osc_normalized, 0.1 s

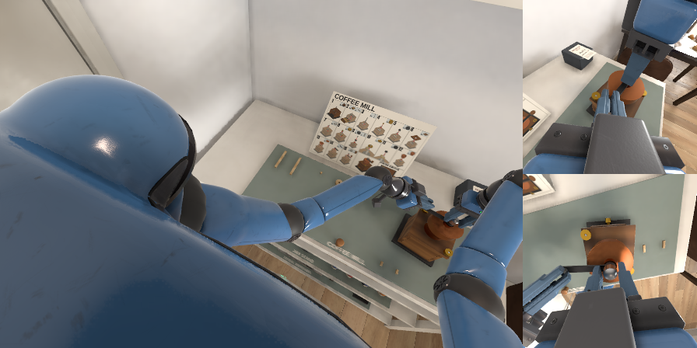R 681 -229 221, 2 0 -100, 17 -99 1, 31. L 678 -143 219, 47 -76 -45, -85 -53 1, 7. Base. Camera 82 47 882, 40 37 -84, 67 -74 0

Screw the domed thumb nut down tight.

[-0.002, 0.002, -0.003, 0.000, 0.000, 0.346, 0.35, 0.000, 0.000, 0.000, 0.000, 0.000, 0.000, 1.00, 0.000, 0.000, 0.000]
